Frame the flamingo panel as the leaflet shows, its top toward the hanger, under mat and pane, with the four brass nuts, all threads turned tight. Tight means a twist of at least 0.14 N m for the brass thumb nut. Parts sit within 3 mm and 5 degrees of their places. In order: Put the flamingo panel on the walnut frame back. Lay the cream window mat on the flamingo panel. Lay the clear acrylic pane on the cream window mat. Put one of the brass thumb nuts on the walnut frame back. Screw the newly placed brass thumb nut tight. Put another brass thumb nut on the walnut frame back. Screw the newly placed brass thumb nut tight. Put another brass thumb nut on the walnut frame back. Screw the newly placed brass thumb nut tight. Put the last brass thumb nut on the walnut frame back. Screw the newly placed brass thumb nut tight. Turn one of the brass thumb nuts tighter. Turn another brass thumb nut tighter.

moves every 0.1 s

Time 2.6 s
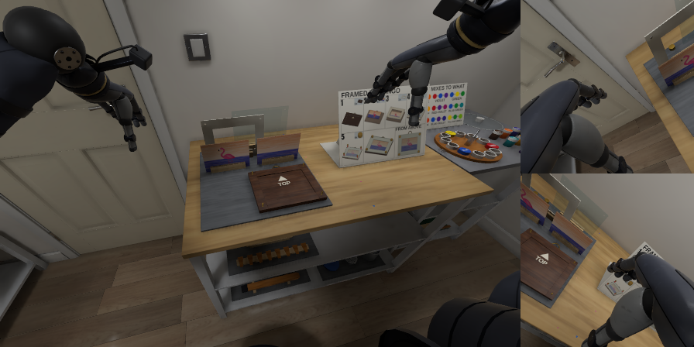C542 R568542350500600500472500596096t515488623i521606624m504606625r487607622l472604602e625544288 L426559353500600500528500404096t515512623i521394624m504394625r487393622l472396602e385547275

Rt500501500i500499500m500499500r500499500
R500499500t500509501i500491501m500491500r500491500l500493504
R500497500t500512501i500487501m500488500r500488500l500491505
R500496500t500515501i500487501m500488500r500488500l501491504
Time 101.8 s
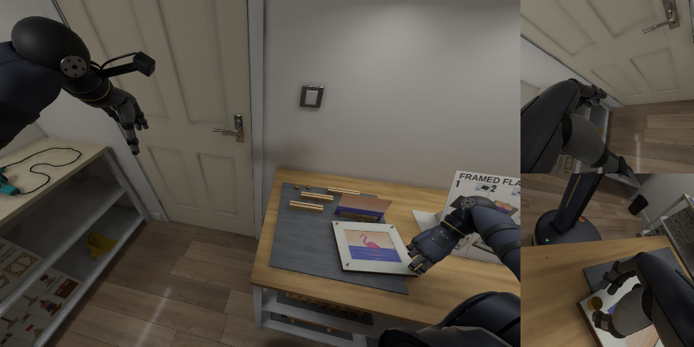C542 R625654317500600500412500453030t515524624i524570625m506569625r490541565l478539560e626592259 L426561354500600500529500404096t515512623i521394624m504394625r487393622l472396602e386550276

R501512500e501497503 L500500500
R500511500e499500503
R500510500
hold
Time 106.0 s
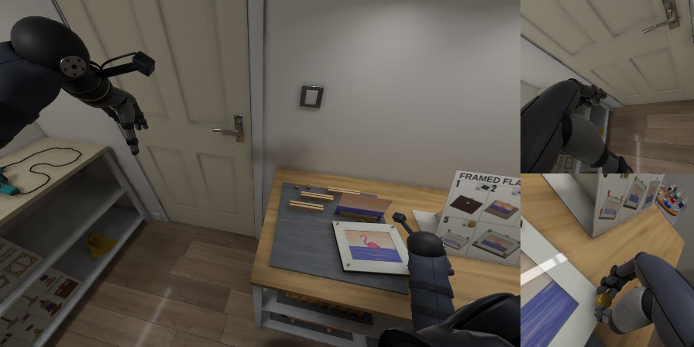C542 R625660317500600500599500515014t515531624i524560625m506561625r490543556l478542551e577633238 L426561353500600500529500404096t515512623i521394624m504394625r487393622l472396602e385550276

R500498499500495500500t499500500i500499500m500500501
R500498499500486500500t500499500i500501500m500502500
R500499499500475500500t500497500i500503500m500503500
R500499499500461500500t500497500i500504500m500504499e530478461
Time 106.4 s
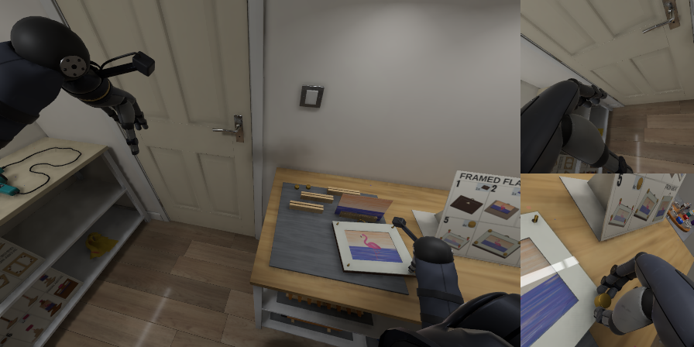C542 R625660317500600500593500536018t515529624i524562626m506563626r490543556l478542551e581630232 L426561353500600500529500404096t515512623i521394624m504394625r487393622l472396602e386550276

R500500499500450500500t500494500i500509500m500507500r500499502l500499501
R500500499500445500500t500496500i500507500r500496504l501498505
R500500499500445501500m500503500r500499505l500499504
R500499500501449501500r500499503l501498504
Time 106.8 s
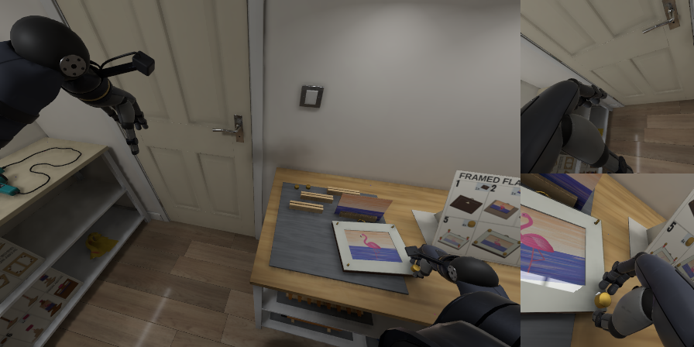C542 R625660317501600498542501591030t515524624i524570626m506570626r490540560l478540554e601612216 L426561354500600500529500404096t515512623i521394624m504394625r487393622l472396602e385550276

R500499500501453501500r500501504l501499504
R500500500501455501500l501499504e540454509
R501500500500457501500r500501503
R501500500500457501500r500500502e514495522
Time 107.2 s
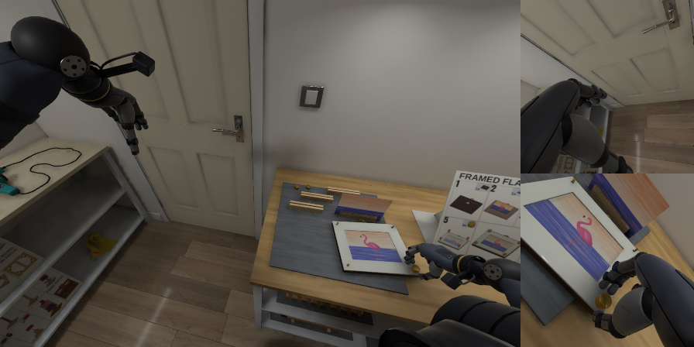C542 R625660316501600499475501597031t515524624i524570626m506570625r490541564l479539559e619593219 L426561353500600500529500404096t515512623i521394624m504394625r487393622l472396602e385550276

R501500500501452501500e508508530
R500499501501447501500r500499501
R500499501500445500500r500499501
R500500500500444500500
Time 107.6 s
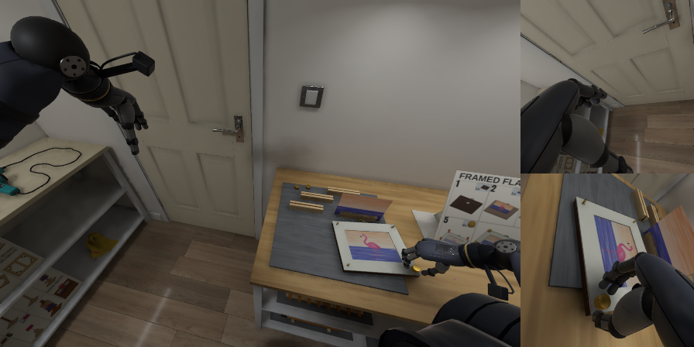C542 R625660317501600500415500553031t515524624i524570626m506570625r490541565l479539559e624593234 L426561353500600500529500404096t515512623i521394624m504394625r487393622l472396602e385550276

R500500500499444500500
R500499500499444500500e512481554
R501499500499444500500e510475552
R501499499499447500500
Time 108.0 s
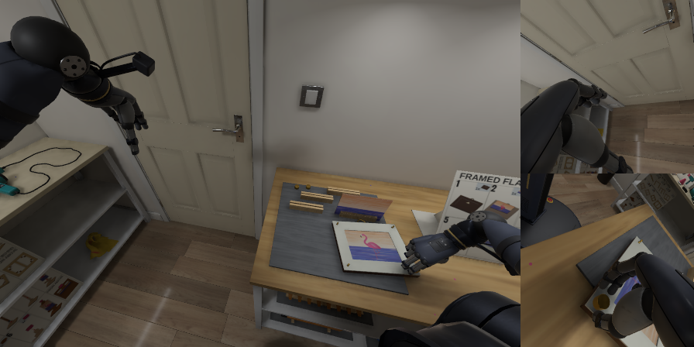C542 R625659317500600501404500473031t515524624i524570626m506570625r490540566l479539559e629585256 L426561353500600500529500404096t515512623i521394624m504394625r487393622l472396602e385550276

R502499499499466500500
R501499499500487500500
R500500499
hold
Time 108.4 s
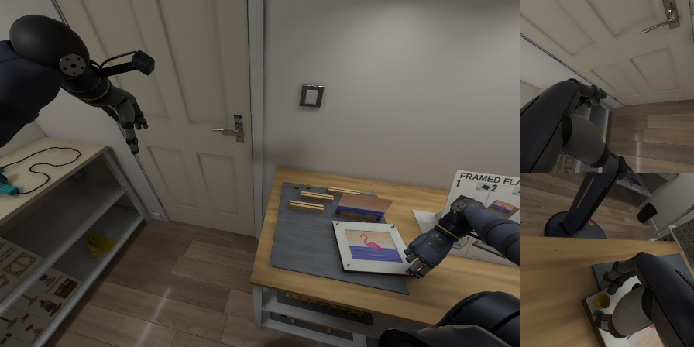C542 R625659316500600501417500444031t515524624i524570626m506570625r490540566l479539559e629582263 L426561353500600500529500404096t515512623i521394624m504394625r487393622l472396602e386549276

Rt500503500i500496500m500496500
Rt500504500i500494500m500495500
R500500500t500504500i500494500m500495500
R501500500500501500500t500504500i500494500m500495500
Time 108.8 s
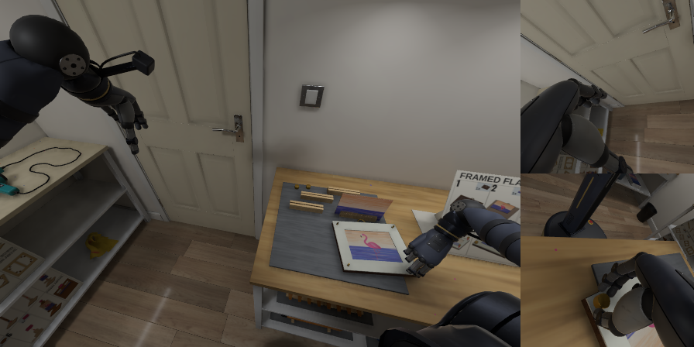C542 R625659316500600500417500445022t515528624i524565626m506565625r490540566l479539559e629582263 L426561353500600500529500404096t515512623i521394624m504394625r487393622l472396602e386549276

Rt500504500i500494500m500495500
R501501500500501500500t500504500i500494500m500495500
Rt500499500m500499500
R501501500500502500500t501504499i499497499m500497499
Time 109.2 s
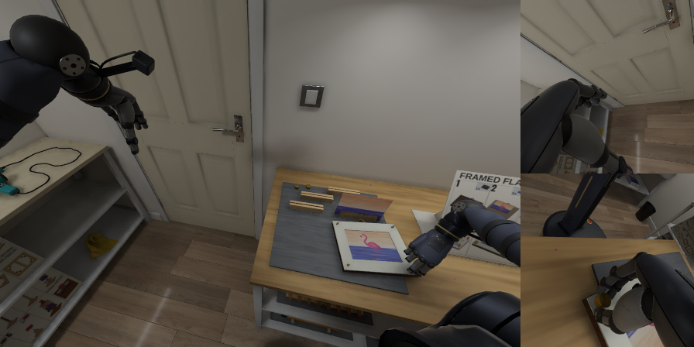C542 R626659317500600500416500446016t515530625i525560626m506562626r490540566l479539559e629583263 L426561353500600500529500404096t515512623i521394624m504394625r487393622l472396602e386550276

R501500500500504500500t501510497i498495497m500495497r500500497l500501498
R501500500500511500500t502515496i498493497m500493496l501500497
R500500500500520500500t501513496r500500497l501500497
R500500500500533500500t501513496i499493498m499492497r500500497l501501498e500505475
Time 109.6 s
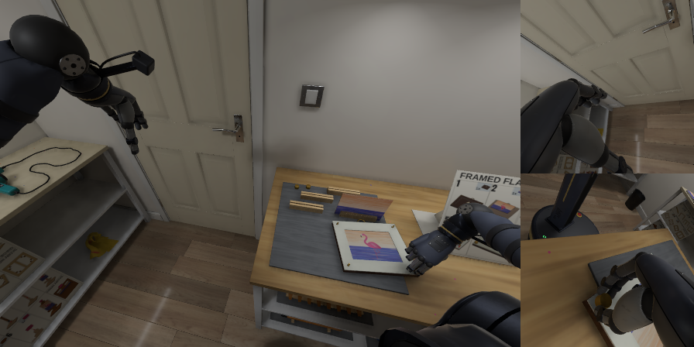C542 R626659316500600500408500461014t515531624i524559625m506561625r490540563l479539556e629584259 L426561353500600500529500404096t515512623i521394624m504394625r487393622l472396602e385549276

R499500500500545500500l501500498
R500499500500551500500r500500497l500500498
R500499500500552500500l500500498
R500500500500552499500r500501497l500500498e488511448
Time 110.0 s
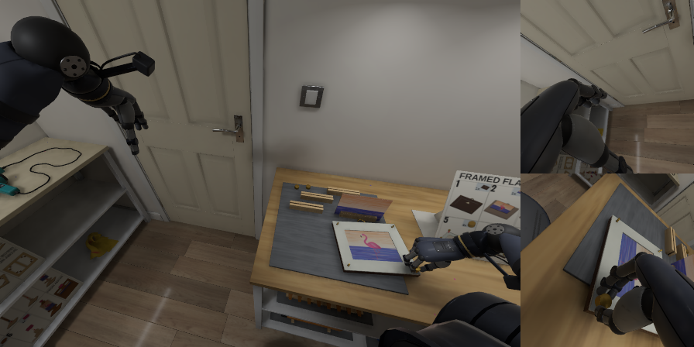C542 R626660317500600500405500531013t515531624i524558625m506561625r490540560l479539554e627590242 L426561353500600500529500404096t515512623i521394624m504394625r487393622l472396602e385550276

R500500499500553499500e482516450
R500499499500553500500r500501498l500501498e476520453
R500500499501552500500e468528460
R499500500501551500500e460536468
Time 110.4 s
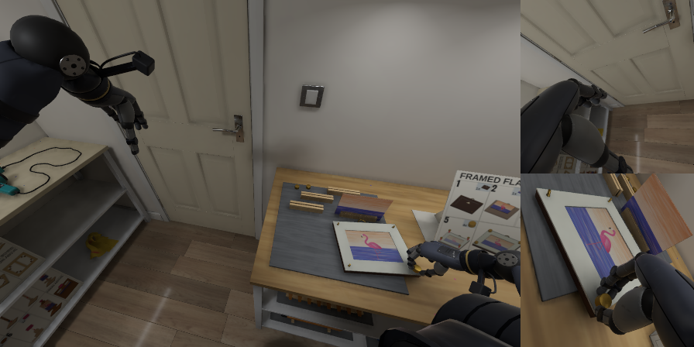C542 R626660316500600500455500589013t515531624i524558625m506561625r490541557l479540552e617598222 L426561353500600500529500404096t515512623i521394624m504394625r487393622l472396602e386550276

R499500500500550500500r499501499l500501499e459536478
R499500500499551500500
R499500500500552499500e453542500
R499500501500552499500
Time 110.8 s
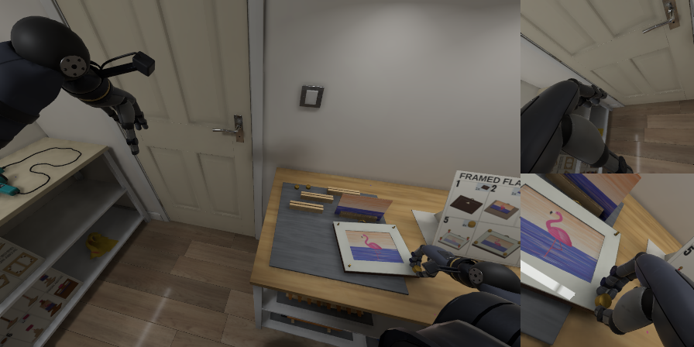C542 R626660316500600500529500596013t515531624i524558625m506561625r490542556l478541551e598614216 L426561353500600500529500404096t515512623i521394624m504394625r487393622l472396602e385550276

R499499501499553500500e451542526
R499500501499553500500e457534535
R499500500499552500500e472525539
R499499500499552500500e484518543
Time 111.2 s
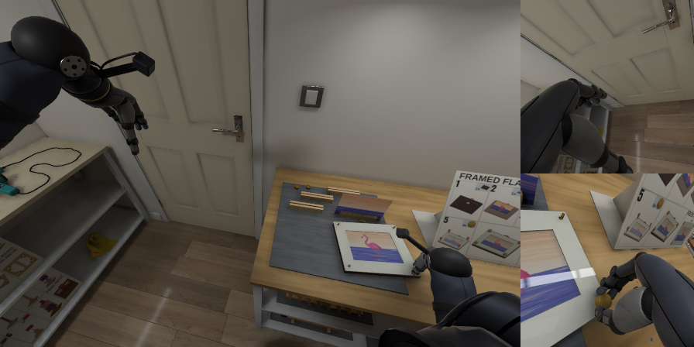C542 R626660316500600501588500547013t515531624i524558625m505561625r490542556l478541551e581629229 L426561353500600500529500404096t515512623i521394624m504394625r487393622l472396602e386550276

R499499501499551500500e491513546
R499499501499535500500
R499499501499515500500
hold
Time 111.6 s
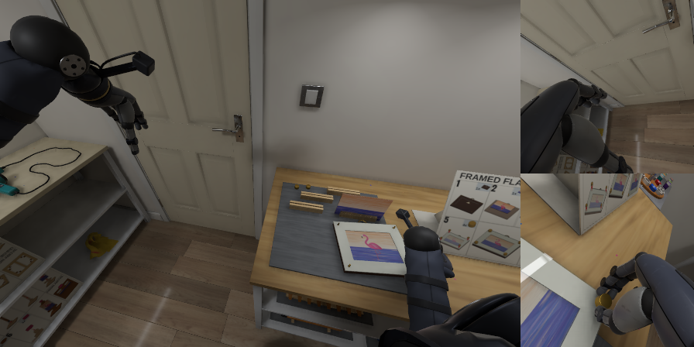C542 R626660316500600501600500497013t514531624i524558625m505561625r490542556l478541551e577633241 L426561353500600500529500404096t515512623i521394624m504394625r487393622l472396602e385550275

hold
hold
hold
R498499501
hold
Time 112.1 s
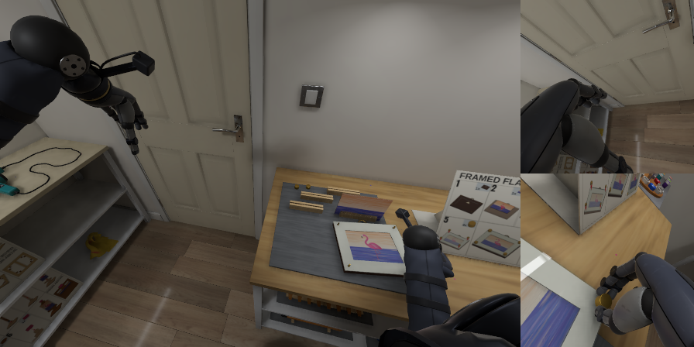C542 R626660316500600500600500497013t514531624i524558625m505561625r490542556l478541551e577633242 L426561353500600500529500404096t515512623i521394624m504394625r487393622l472396602e385550276

hold
hold
R499499500500498500500t501508498i499497499m500495498r500501500
R499499500500494500500t500501500i500499500m500499500r500501500
R499498499500485500500t500499500i500501500m500501500r500499500
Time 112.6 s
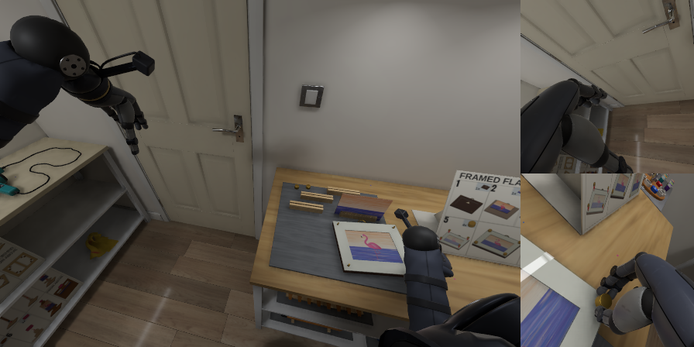C542 R625660316500600500600500501015t514531624i524559626m505561625r490543556l478541551e577633241 L426561353500600500529500404096t515512623i521394624m504394625r487393622l472396602e385550276

R499499499500475500500t500498500i500502500m500502500r500499500e516490472
R500499498500463500500t500497500i500503500m500503500
R500499498500453500500t500494500i500508500m500507500r500500501l500499501
R500499498500449501500i500509499r500498503l500499503
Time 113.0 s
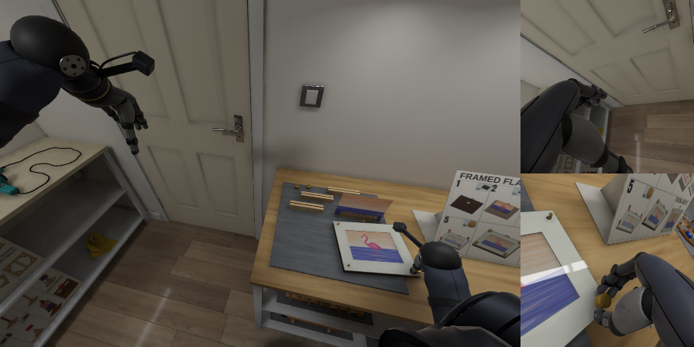C542 R625659316500600499586500551023t514527624i524564626m505566626r490542556l478541551e587626226 L426561353500600500529500404096t515512623i521394624m504394625r487393622l472396602e386550276

R500500499500448501500r500499506l501498506e547453462
R501500500501448500500i500502500m501501500
R501500500501449500500t501500500r500500503
R501499499501453501500r500500502l500500502
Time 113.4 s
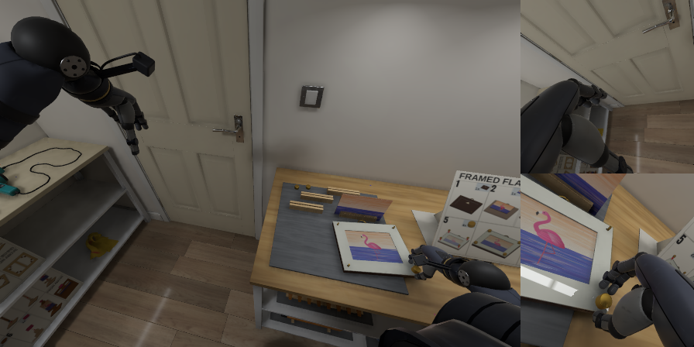C542 R625660316501600499526501597031t514524624i524570625m506570626r490540562l479539557e608604214 L426561353500600500529500404096t515512623i521394624m504394625r487393622l472396602e385550276

R501499499500458501500r500500502e541451510
R502500500500460501500r500500502l500500502e526471516
R502499501501459500500r500500502e509501519
R501499501501458500500r500500502e500518523
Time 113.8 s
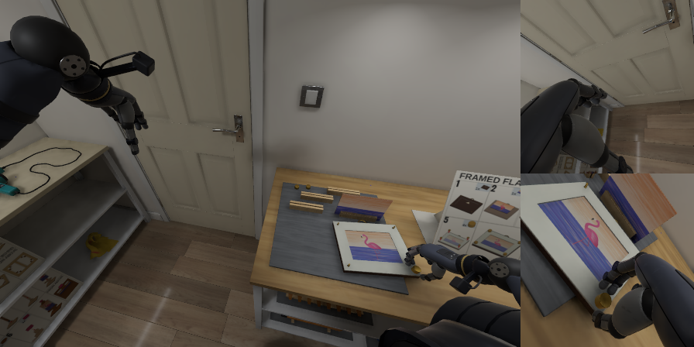C542 R625660316501600499465501594031t515524624i524569625m506570626r490540565l478539559e620591220 L426561353500600500529500404096t515512623i521394624m504394625r487393622l472396602e385550276

R500500500500454501500l501500501
R500499500500450501500
R500500500500448500500
R500500500500448500500
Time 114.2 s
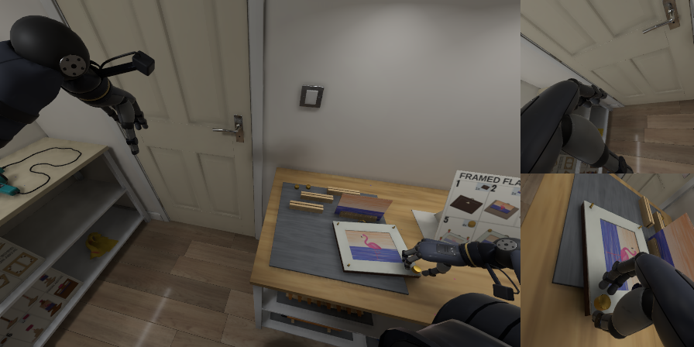C542 R625659316500600501412500547031t515524624i524569625m506570626r490540566l479539560e624593236 L426561353500600500529500404096t515512623i521394624m504394625r487393622l472396602e385550276

R501500500499448500500
R501499500499447499500e512479551
R501499500500447499500
R501499499499450500500e504480542
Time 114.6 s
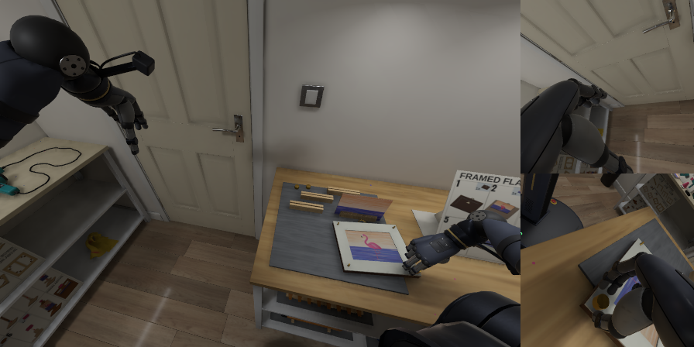C542 R625659316500600501404500471031t515524624i524569625m506570626r490540566l479539560e629585256 L426561353500600500529500404096t515512623i521394624m504394625r487393622l472396602e385550276

R501499499499468500500
hold
R500501499500498500500
hold
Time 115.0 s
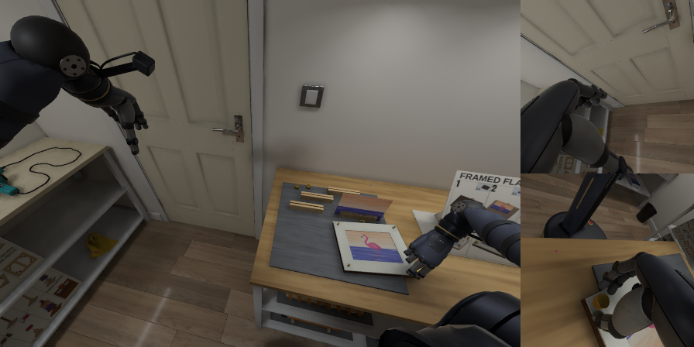C542 R625659316500600500417500445031t515524624i524569625m506570626r490540566l479539560e629582263 L426561353500600500529500404096t515512623i521394624m504394625r487393622l472396602e386550276

hold
R500500500
hold
Rt500504500i500495500m500494499
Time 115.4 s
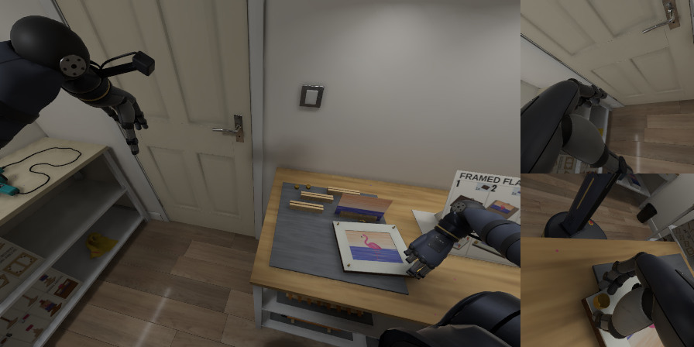C542 R625659316500600500417500445031t515524624i524569625m506570626r490540566l479539560e629582263 L426561353500600500529500404096t515512623i521394624m504394625r487393622l472396602e386550276

hold
R500500500500501500500t500504500i500495500m500494500
Rt500504500i500495500m500495500
R501501501i500495500m500495500
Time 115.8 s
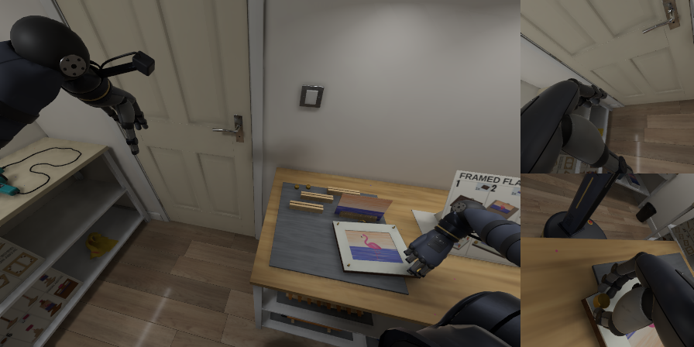C542 R625659316500600500416500445019t515528624i524563626m506562625r490540566l479539560e629582263 L426561353500600500529500404096t515512623i521394624m504394625r487393622l472396602e385550276

R501501500500501500500t500499500i500494500m500495500
R500500500500502500500t499500500i499499500m500499500
R500500500500503500500t500506499i499497499m500498499r500500499l500500499
R501500500500507500500t501512497i499495498m500495497r500500497l500500498
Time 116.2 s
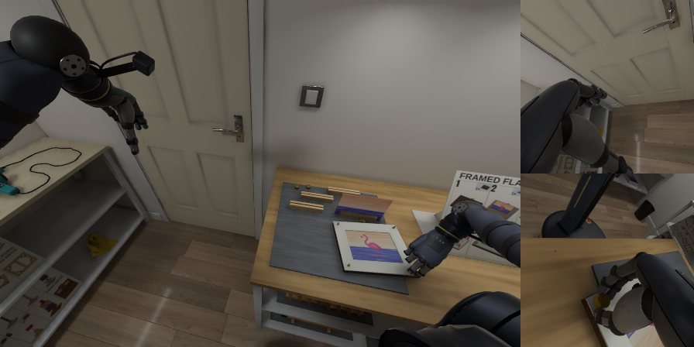C542 R626660316500600500415500447016t515529624i524561626m506560626r490540566l479539559e629583263 L426561353500600500529500404096t515512623i521394624m504394625r487393622l472396602e386550276

R501500501500515500500t501510498i499495498l501500497
R500500500500526500500t501508498r500500497
R499500500500539499500m499495498r500500497l501501497
R499499500500549499500r500500497e497512457
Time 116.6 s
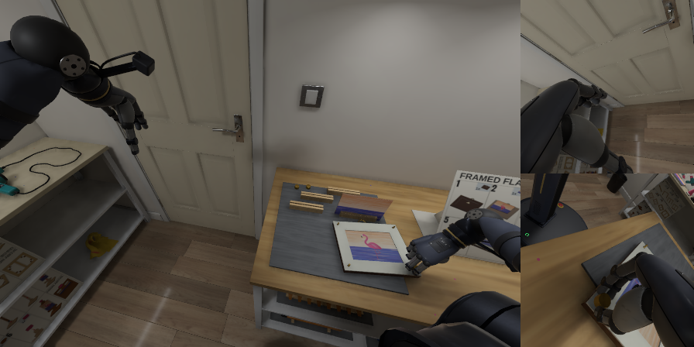C542 R625660316500600500401500483014t515530624i524560625m507559625r490540562l479539556e629586254 L426561353500600500529500404096t515512623i521394624m504394625r487393622l472396602e385550276

R500499500501552500500t501509498r500500497l500500498
R500499500501552500500t502511497i499495498r500500497l500500498
R500499500500552500500t502512496m500495498l500500498e486510451
R500499500500552500500t502512496i499494498r500501497l500501498e480515453
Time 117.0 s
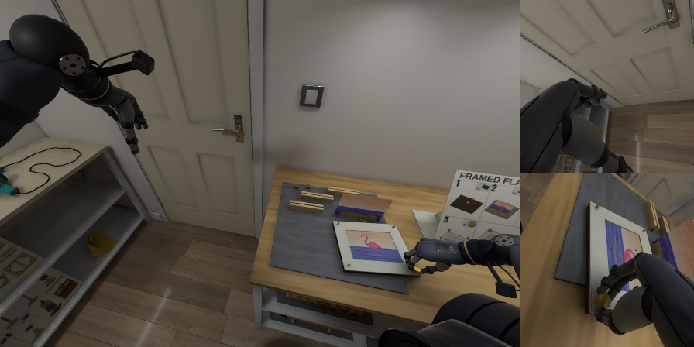C542 R626660316500600500418501558014t515531624i524560625m506559625r490540559l479540553e625591233 L426561353500600500529500404096t515512623i521394624m504394625r487393622l472396602e385550276

R499499499500552500500e471525456
R499499499501552500500l500501499e461536463
R499499500501551500500m500494497r500501499l500501499e458537473
R499499501500551500500e459535483
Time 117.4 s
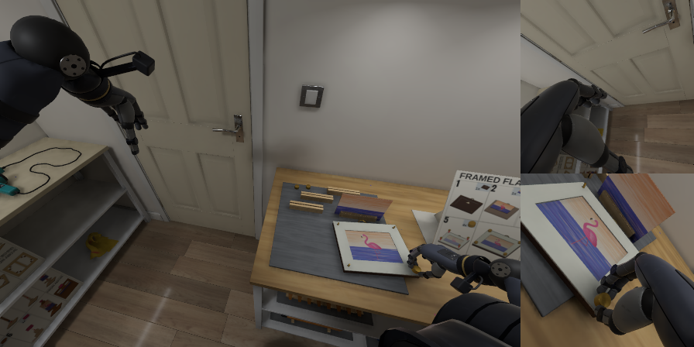C542 R626660316500600500482500598014t515531624i524560625m506560625r490541557l478541551e610605218 L426561353500600500529500404096t515512623i521394624m504394625r487393622l472396602e385550276

R499499501500551500500
R499499501500552499500r499502499l500501500e450544507
R499499501499553500500
R499499501499553500500e454538531
